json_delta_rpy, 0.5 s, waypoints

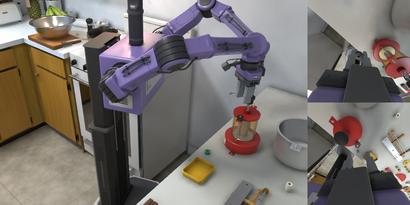R 513 -47 1095, 0 -1 -100, 58 -81 0, 41. L 533 196 1006, 0 0 -100, 25 -97 0, 22. Base. Camera 528 -1101 1662, -29 81 -51, 94 34 0

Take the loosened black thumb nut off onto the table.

{"right": {"position": {"x": 2.6, "y": 5.7, "z": -0.3}, "rotation": {"roll": 0.3, "pitch": -0.3, "yaw": -0.4}}, "left": {"position": {"x": -0.5, "y": 0.1, "z": -134.5}, "rotation": {"roll": 0.4, "pitch": -0.1, "yaw": -30.3}, "grip": 0.00}}
